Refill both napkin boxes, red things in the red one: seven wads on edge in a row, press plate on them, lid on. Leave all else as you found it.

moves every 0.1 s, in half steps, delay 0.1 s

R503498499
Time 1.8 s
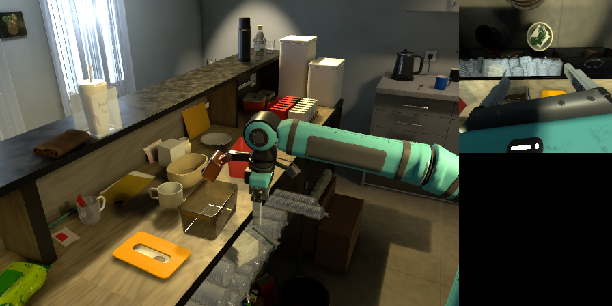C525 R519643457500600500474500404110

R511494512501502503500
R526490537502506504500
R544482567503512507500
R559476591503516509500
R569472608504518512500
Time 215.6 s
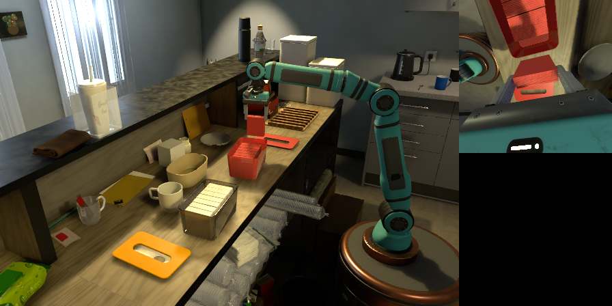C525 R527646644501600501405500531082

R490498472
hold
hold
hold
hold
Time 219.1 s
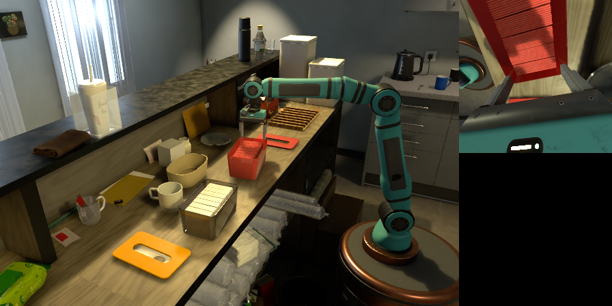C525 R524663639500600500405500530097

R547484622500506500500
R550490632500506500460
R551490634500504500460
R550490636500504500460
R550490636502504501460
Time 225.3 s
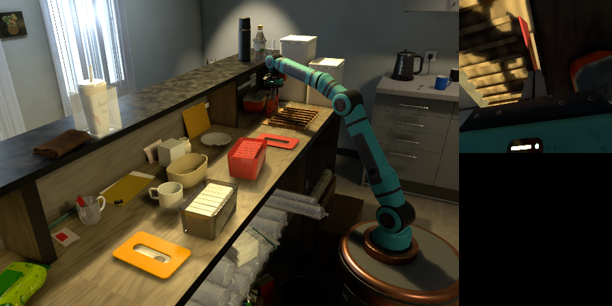C525 R563665790500600500411500546001

R491388460
R485392437
R480408409502500504500
R475428391503500507500
R474458375507498515500
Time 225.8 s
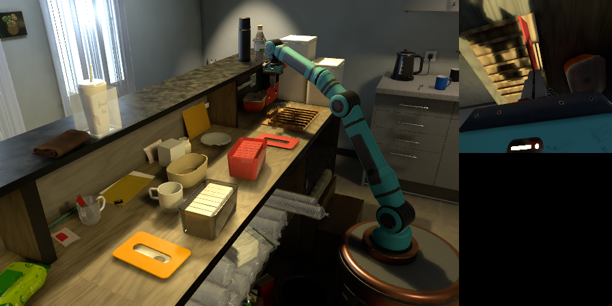C525 R560643779499600500411499546001

R470484368511496520500
R470500363513496523500
R470506360512496525500
R468510359512496525500
R470510360512496525500
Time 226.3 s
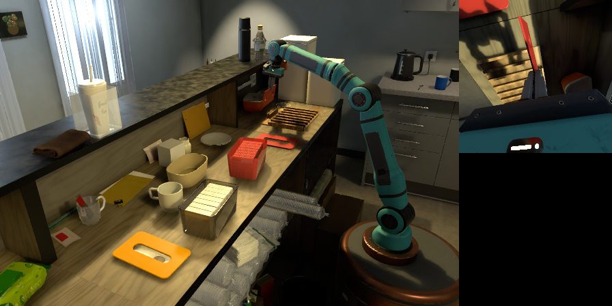C525 R554641752485599507411483543001

R469510358512496525500
R469508358510494524500
R469508358510494524500
R471508359510496524500
R471508359510496524500
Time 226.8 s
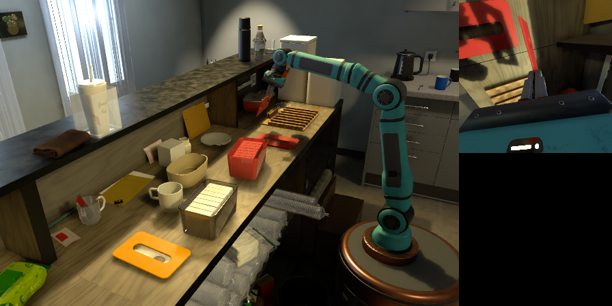C525 R547644722468594515415465538001

R471508359510496524500
R470508360510494524500
R470508360510494524500
R470506360507496525500
R471506359507496525500
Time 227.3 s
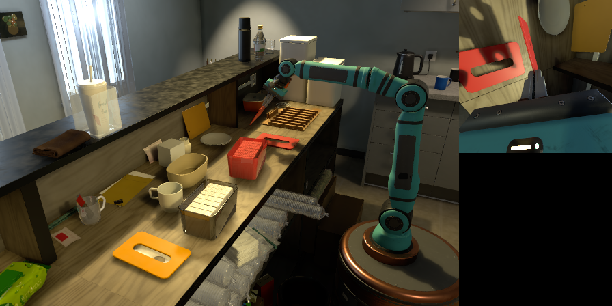C525 R541646693452585520421448532001

R471506359507496525500
R471506359510494524500
R471506359510494524500
R471506359509494526500
R471506359507494525500
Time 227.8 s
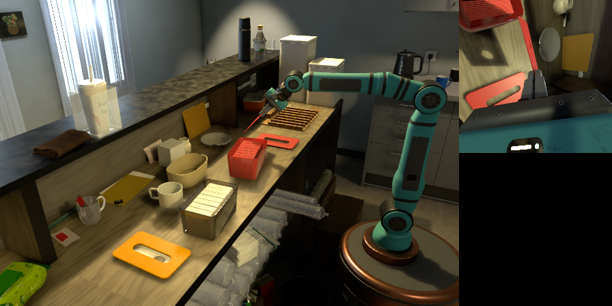C525 R534648663437574524431433526001

R471506359507494525500
R471506359507494525500
R471506359507494525500
R471504361507494525500
R472506367506496523500
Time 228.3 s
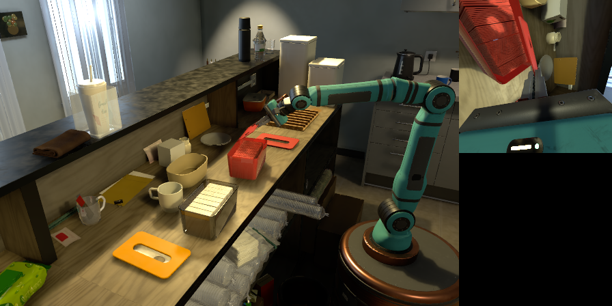C525 R528649633425560526443420519001

R478504390505496521500
R483502418504496515500
R493498454
hold
hold
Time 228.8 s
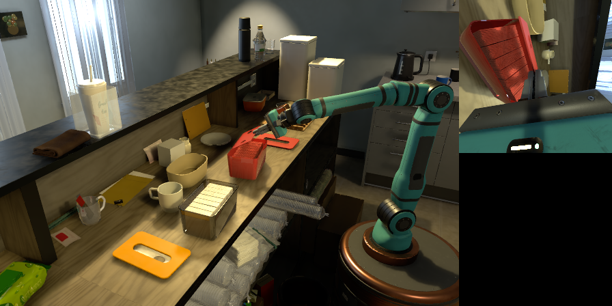C525 R524650614418550526452414515001

hold
hold
hold
R503498502
R504498505
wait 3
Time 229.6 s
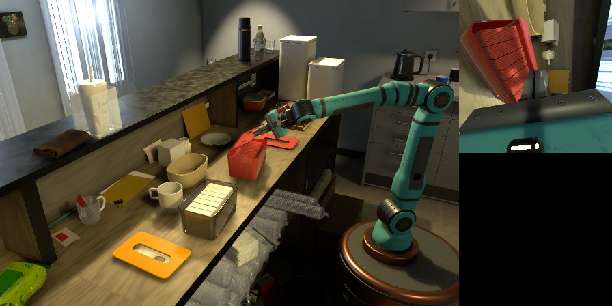C525 R524650615418550526452414515001

R503512499
R504528501
R506536499
R504532501
R503522499
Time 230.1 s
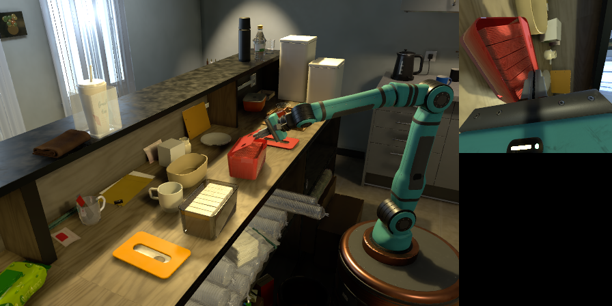C525 R524655615418550526452414515001

R503518499500500500540
R508516498500500500540
R514514497500500500538
R518512495
R521510495
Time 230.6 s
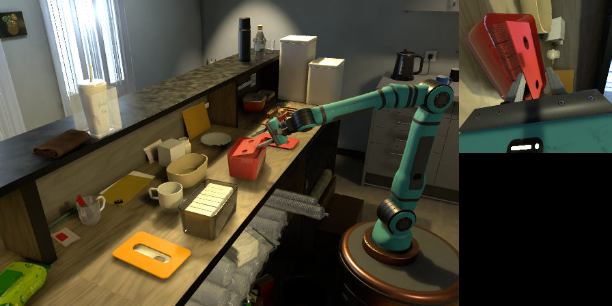C525 R525659614418550526452414515043

R526498494
R529486493
R523484494
hold
R506496499
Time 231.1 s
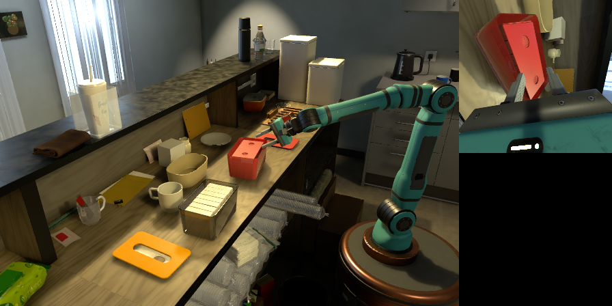C525 R530659613418550526452414515043

hold
hold
R514478497
R524462500
R531458504499496497500
R529470515497488493500
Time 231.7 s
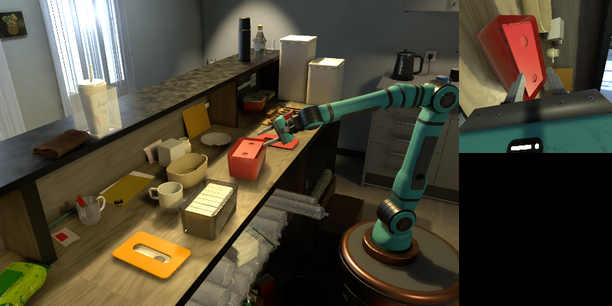C525 R532655613418550526452414515043

R528488529496480485500
R531498543495472479526
R535504551495468475500
R536506557497466476500
R538506558498464474500
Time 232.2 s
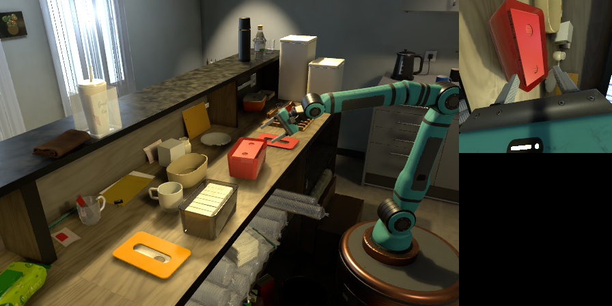C525 R538654620422561511439421508069

R541506560499464473500
R541506560500462471500
R543506561502462472500
R543506561504462473500
R545508562505462472500
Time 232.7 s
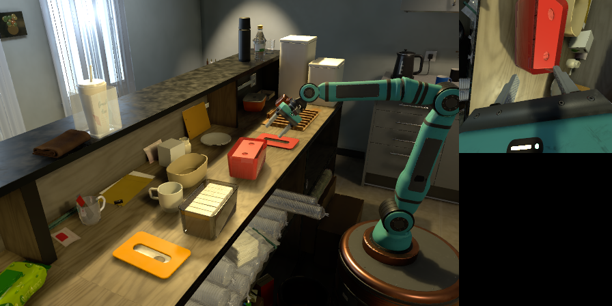C525 R546656633435576491425434490069

R544506564506464473500
R544506567509464472500
R544506567511464474500
R546508568511462474500
R546506568513462475500
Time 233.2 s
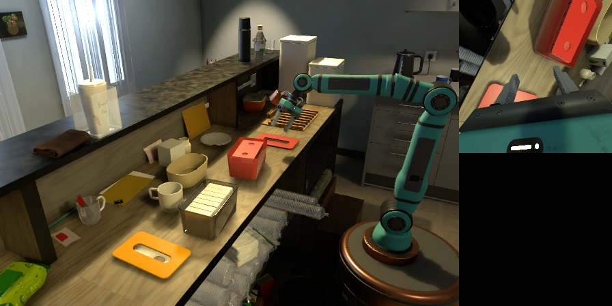C525 R555658647455587481420451465069

R545506569513464475500
R545504569517464475500
R543504571517464475500
R543504571519464476500
R543504571519464479500
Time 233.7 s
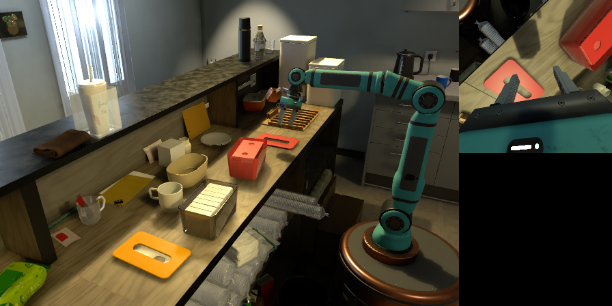C525 R564659662477595481426470440069

R542506573521462480500
R542504573522462481500
R542502573522464481500
R540502569521466483500
R532502556518472488500
